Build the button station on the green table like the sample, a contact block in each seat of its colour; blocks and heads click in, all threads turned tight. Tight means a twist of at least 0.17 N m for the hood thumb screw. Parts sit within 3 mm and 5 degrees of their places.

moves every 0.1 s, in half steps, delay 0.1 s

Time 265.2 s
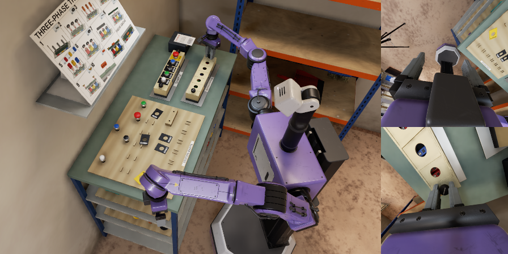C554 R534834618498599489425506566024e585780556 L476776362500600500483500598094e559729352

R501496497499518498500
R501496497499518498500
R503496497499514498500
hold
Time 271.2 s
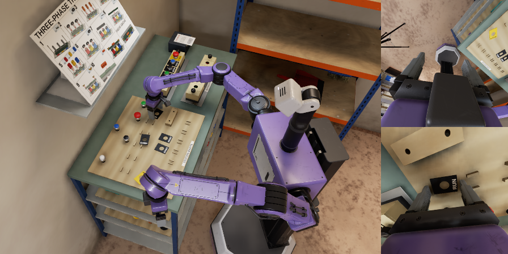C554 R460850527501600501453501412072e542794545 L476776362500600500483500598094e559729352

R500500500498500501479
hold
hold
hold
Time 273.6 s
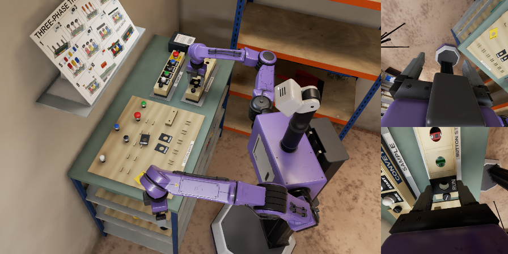C554 R513829561500600500594500467059e596783555 L476775362500600500483500598094e559729352

R500500500
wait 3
R499518498
R499534496
R499538496
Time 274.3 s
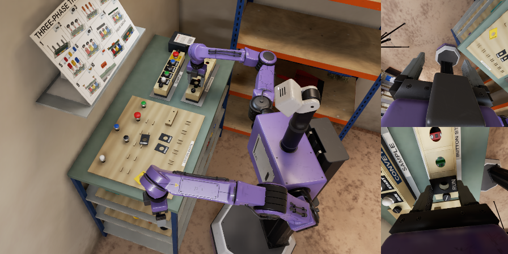C554 R513829561500600500594500467059e596784555 L476775362500600500483500598094e559729352

R499528498
R500514500
hold
hold
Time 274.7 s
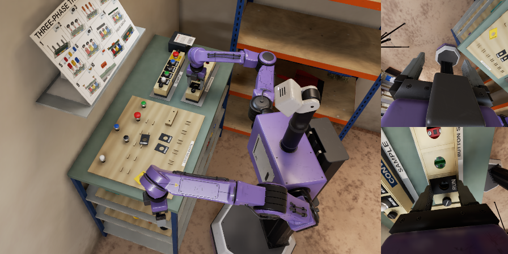C554 R512835561500600500594500467059e596785555 L476776362500600500483500598094e559729352

hold
R500500500500500500513
hold
hold
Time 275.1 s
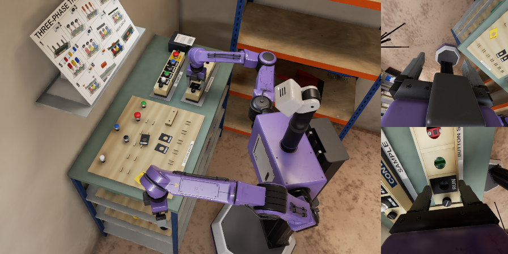C554 R512835561500600500594500467072e596785555 L476776362500600500483500598094e559729352

hold
R498488494
R493466486
R479454459
R462456422
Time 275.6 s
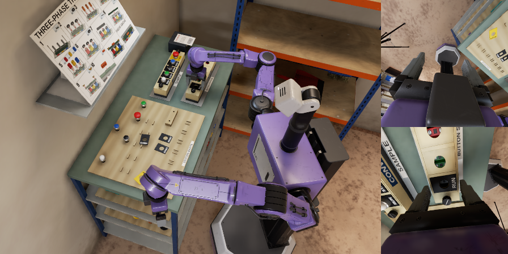C554 R512833560500600500594500467072e596784555 L476775362500600500483500598094e559729352

R445476390500502500500
R436500370
R431520361
R429532357500502500500
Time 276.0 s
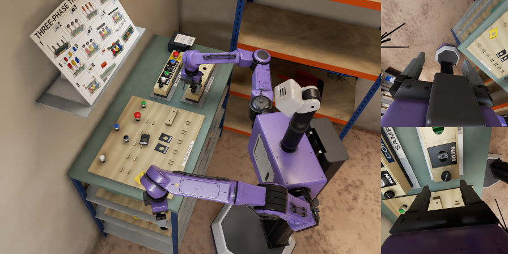C554 R504828545500600500594500466072e587783556 L477775362500600500483500598094e559729352

R429536357
R429538357498504501500
R429540357
R430542359
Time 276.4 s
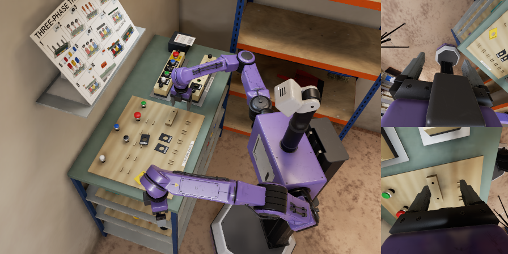C554 R492833521500600501594500465072e568785555 L476775362500600500483500598094e559729352

R432542365500502500500
R437542374
R446540394501502502500
R460540421499502503500e437524458
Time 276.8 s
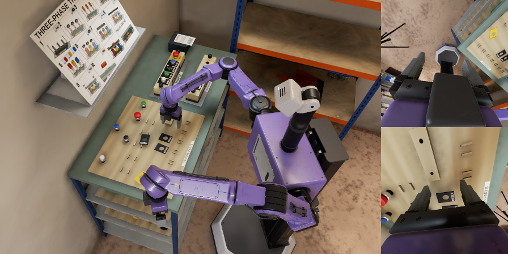C554 R480841498501600500593499464072e547789548 L476776362500600500483500598094e559729352

R476532449
R488520477
R495508491
hold
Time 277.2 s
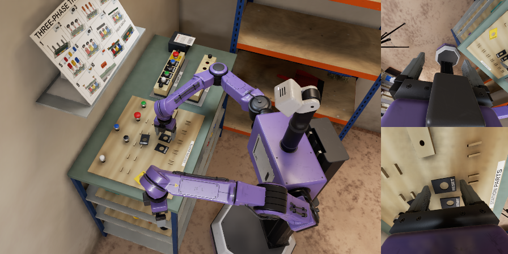C554 R475846487500600500593500463072e538793542 L476776362500600500483500598094e559729352

hold
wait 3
R500508500
R500516500
R500520500
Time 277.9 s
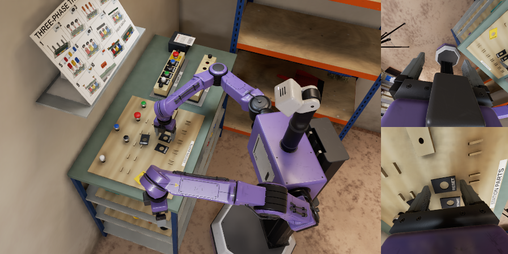C554 R474847487500600500593500463072e538793542 L476775362500600500483500598094e559729352

R500518500
hold
hold
hold
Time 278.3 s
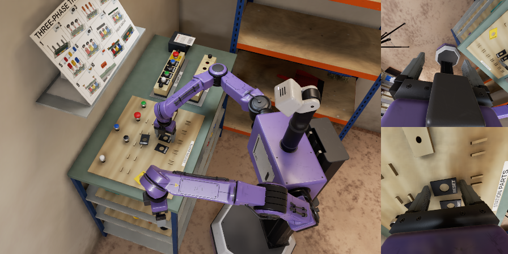C554 R474850487500600500593500463072e538793542 L476776362500600500483500598094e559729352

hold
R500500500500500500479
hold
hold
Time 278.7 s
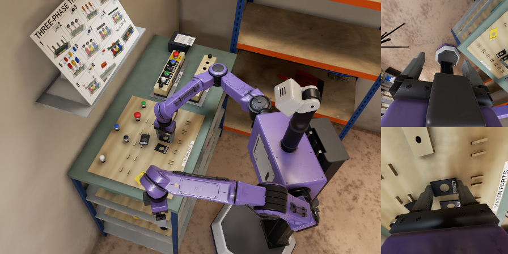C554 R474850487500600500593500463059e538793542 L476776362500600500483500598094e559729352

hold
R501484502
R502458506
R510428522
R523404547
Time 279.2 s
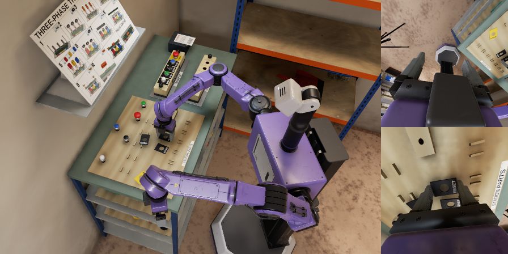C554 R474846488500600500593500463060e538793543 L476776362500600500483500598094e559729352

R538404580
R552418613
R562444637
R570466652
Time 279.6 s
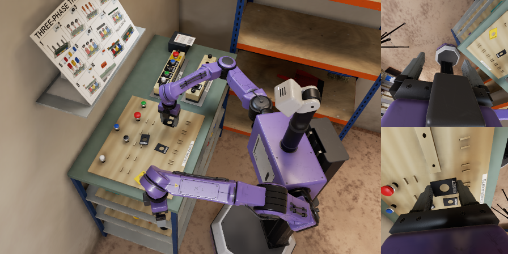C554 R481831501499600500593501463060e547787548 L476776362500600500483500598094e559729352

R573482655501498497500
R573488657
R573492657e622492517
R571492657e613490509
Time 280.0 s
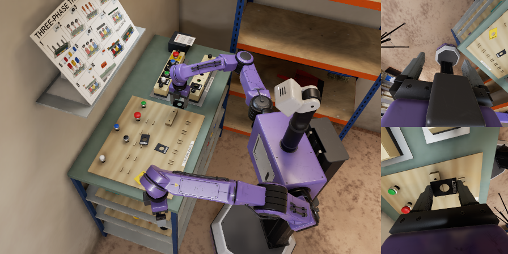C554 R493828527500600500593500464059e568785556 L476775362500600500483500598094e559729352

R572492659
R572492659
R573492657502498499500
R573492657
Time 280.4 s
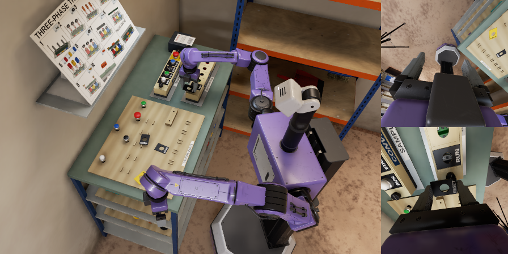C554 R505826553500600500593500464059e586784556 L476775362500600500483500598094e559729352

R572494653
R569496650
R565502638
R557508622
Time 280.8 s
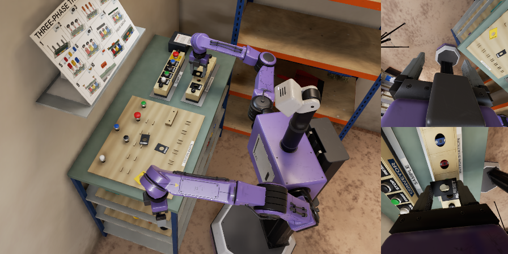C554 R517825579500600500594500465059e596786555 L477775362500600500483500598094e559729352

R545518599
R533526576
R521528550
R512524528
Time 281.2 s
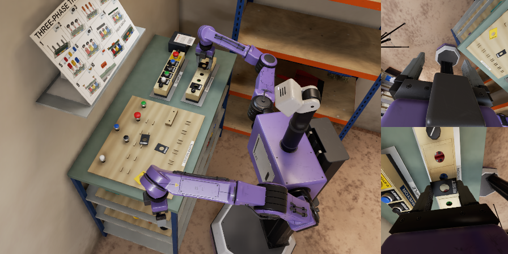C554 R525828595500600500594500465059e597788555 L477775362500600500483500598094e559729352

R504518511
hold
hold
hold
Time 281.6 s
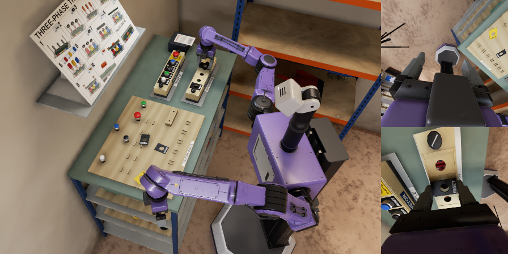C554 R526831597500600500594500465059e597789555 L476775362500600500483500598094e559729352

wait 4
R501510497500498500500
R501520497
R501522497
R500516500
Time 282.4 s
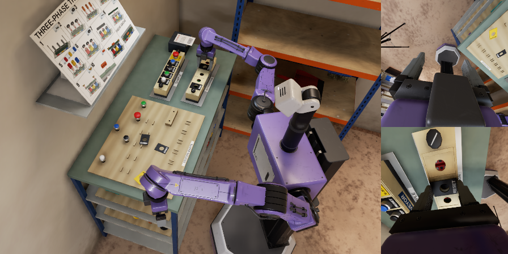C554 R526833597500600500594500466059e598789555 L476776362500600500483500598094e559729352

hold
hold
hold
R500500500500500500513
hold
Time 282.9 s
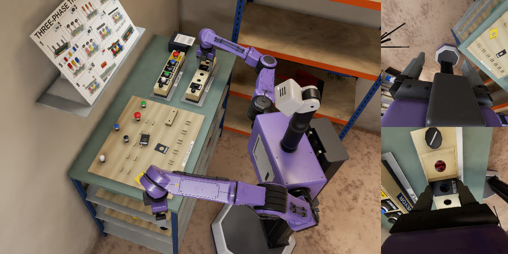C554 R526835597500600500594500466059e598790554 L476776362500600500483500598094e559729352

hold
hold
R499496498
R497476491
R491454475
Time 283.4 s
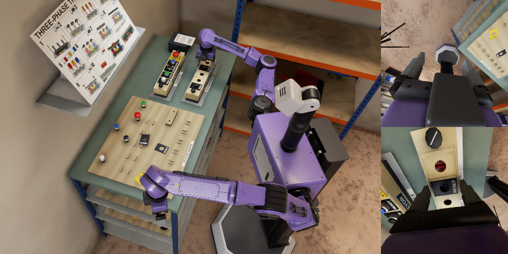C554 R526835597500600500594500466072e598790555 L476775362500600500483500598094e559729352

R475446441
R461452406500502500500
R447474377
R441494362498504501500
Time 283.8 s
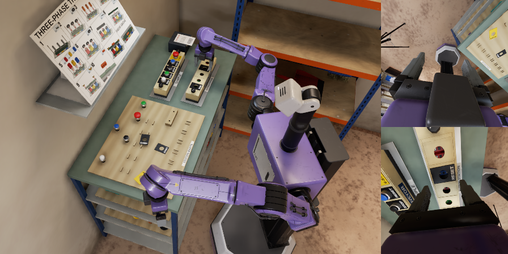C554 R523827589500600501594500465072e598787555 L477775362500600500483500598094e559729352

R436512353
R436520351
R437524350498502501500
R437524350
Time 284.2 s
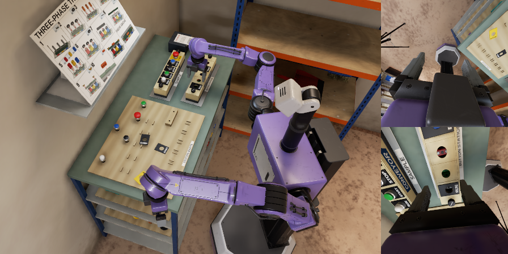C554 R512827566500600501593500464072e594785555 L477775362500600500483500598094e559729352

R437524350500504500500
R437526350
R437526350
R436526351498502501500
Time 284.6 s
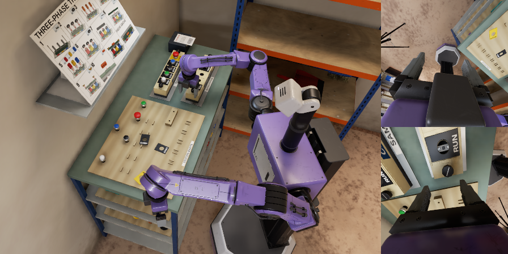C554 R501832541500600501593500462072e583784556 L477775362500600500483500598094e559729352

R436524351498504501500
R437524350
R438524352
R438524352498502501500
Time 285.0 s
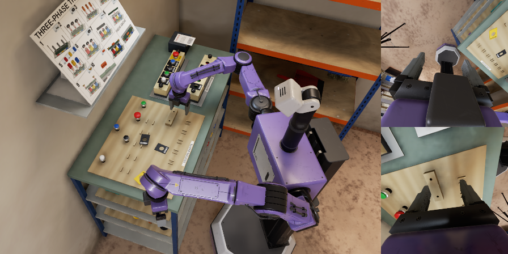C554 R490836517500600501592500460072e564786555 L476775362500600500483500598094e559729352

R436524353
R436524353498504501500
R441526362e389522424
R447528377
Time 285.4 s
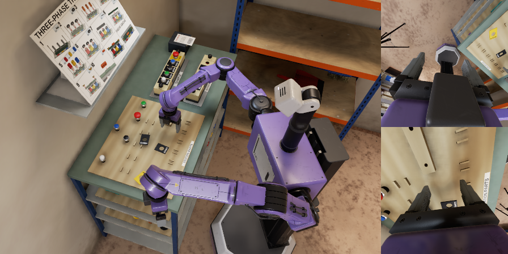C554 R479840492501600500591499459072e543789546 L476775362500600500483500598094e559729352

R460532402501502502500
R469530430
R482522460
hold
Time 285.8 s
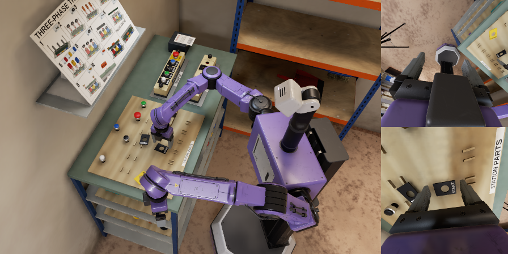C554 R471845474501600501591500458072e529792535 L476776362500600500483500598094e559729352

hold
hold
hold
hold
hold
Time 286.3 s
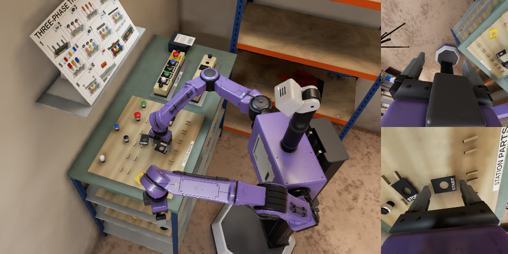C554 R470847472500600500591500458072e527792533 L476776362500600500483500598094e559729352

R501508502
R501516502
R501520502
R500518500
hold
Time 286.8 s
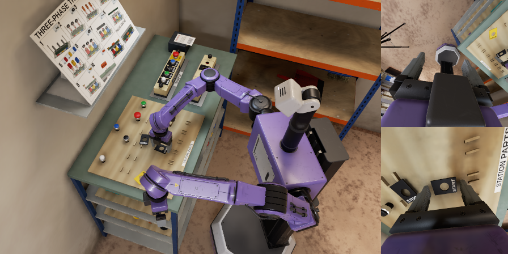C554 R470849472500600500591500458072e527793533 L476776362500600500483500598094e559729352

hold
hold
R500500500
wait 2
R500500500500500500479
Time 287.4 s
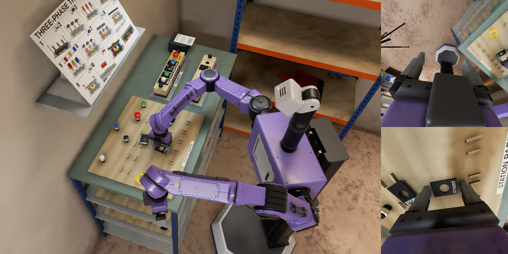C554 R470850472500600500591500458072e527793533 L476776362500600500483500598094e559729352

hold
hold
hold
R502486506
R507460514
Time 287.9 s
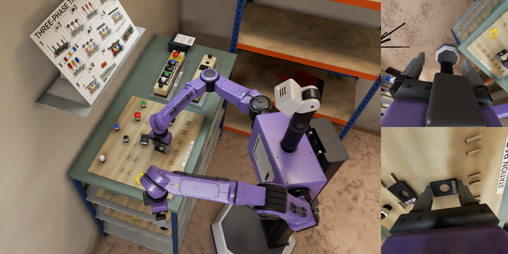C554 R470850472500600500591500458059e527793533 L476776362500600500483500598094e559729352

R518436538500498500490
R533424571e552474552
R547428606e579478570
R561442633499498498500e606484580
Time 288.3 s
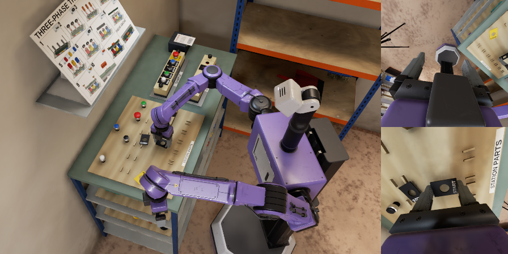C554 R472842477499600500591501459059e531790537 L476776362500600500483500598094e559729352

R567456650499496498500
R571466657
R571472657501496497500
R573474657501496497500
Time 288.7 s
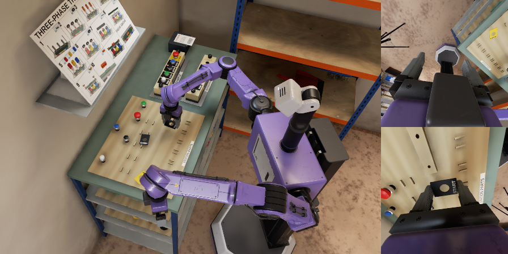C554 R483833500499600499592500460059e551787550 L476775362500600500483500598094e559729352

R572476659
R572476659500496500500
R573476661e622494509
R572476659502496499500
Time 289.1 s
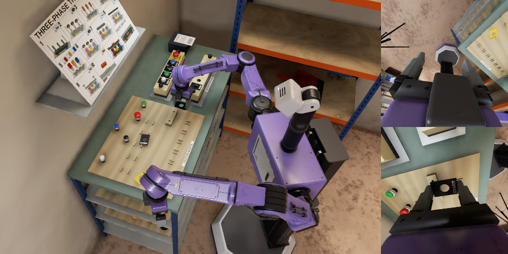C554 R495829527500600499592500462059e573786556 L476776362500600500483500598094e559729352

R571478657
R570482652501496497500
R564490643
R558504626
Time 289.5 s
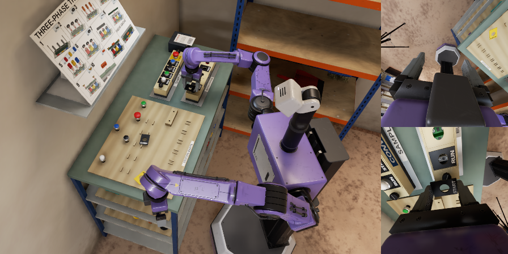C554 R507825552500600500593500464059e590786556 L477775362500600500483500598094e559729352

R546518601502498499500
R534532573
R520536546
R510532524
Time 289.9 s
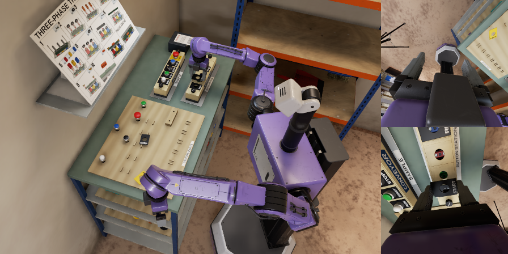C554 R516827571500600499594500465059e597788555 L477775362500600500483500598094e559729352

R504520511
hold
hold
hold
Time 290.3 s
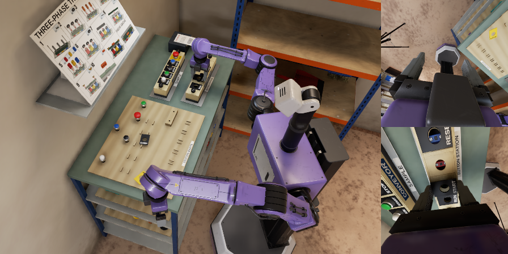C554 R517831574500600500594500465059e598789554 L476775362500600500483500598094e559729352

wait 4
R502510499
R502520499
R502522499
R500516500
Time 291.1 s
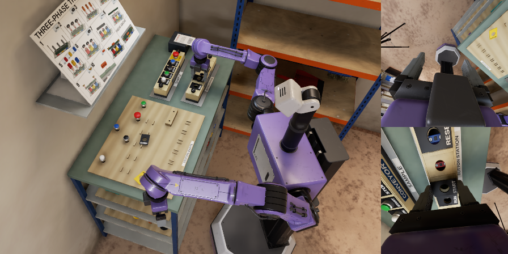C554 R517833574500600500594500465059e598790554 L476776362500600500483500598094e559729352

hold
hold
hold
R499500498500498500513
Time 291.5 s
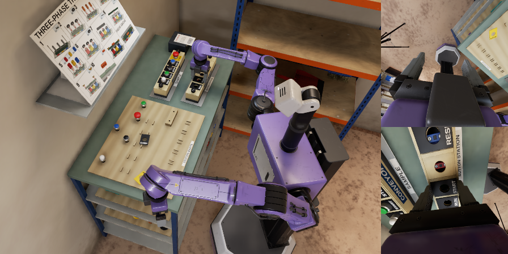C554 R517835574500600500594500465059e598790554 L476775362500600500483500598094e559729352

hold
hold
hold
R499496498
R495476491500504500500
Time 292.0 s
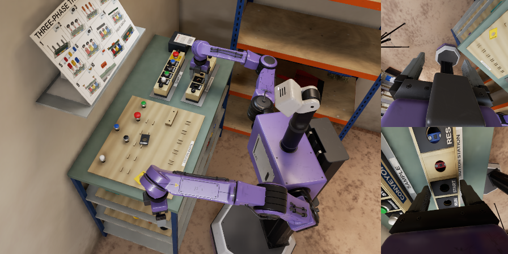C554 R517835574500600500594500466072e598790554 L476776362500600500483500598094e559729352

R484454478500510500500
R463444447500524500500
R438452413500536500500
R416474387500546500500
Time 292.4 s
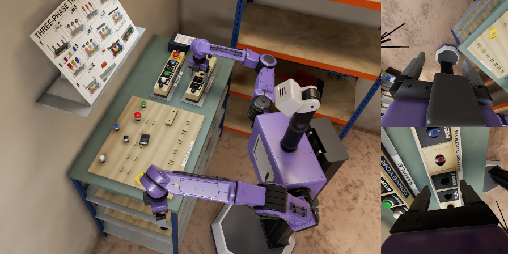C554 R515829571500600500592500461072e596788555 L477775362500600500483500598094e559729352

R405494372500552500500
R401510367498556501500
R402520365498558501500
R402522365499558503500
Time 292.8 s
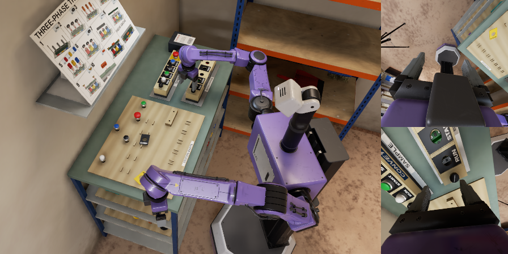C554 R500826551500600500577500437072e582784557 L476776362500600500483500598094e559729352

R402524365501558502500
R400522363501558502500
R400522363500558500500
R400522363498556501500
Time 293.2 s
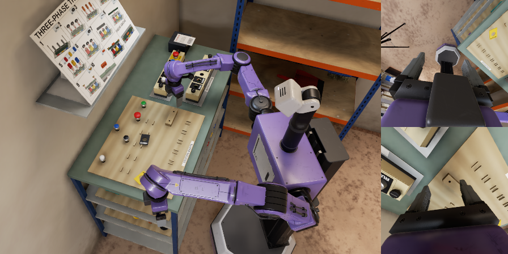C554 R483830529500600501552500415072e562786554 L477775362500600500483500598094e559729352

R400524365499556503500
R400524365499556503500
R404526368501556502500
R409532377501554502500e396510407
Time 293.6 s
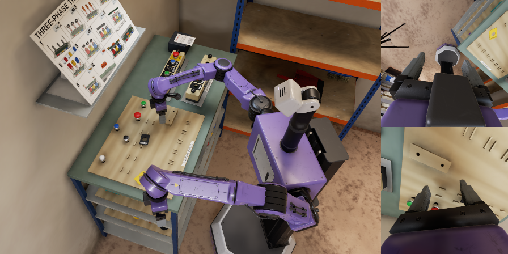C554 R466834506501600500522500402072e540788544 L476776362500600500483500598094e559729352

R418538391501548502500e414516409
R438544418501536502500
R458544445501524502500
R478532472
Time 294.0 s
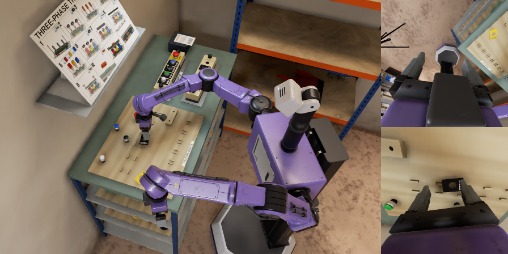C554 R452840487501600500493500400072e524790529 L476776362500600500483500598094e559729352

R490516491499506503500
R496504499
hold
hold
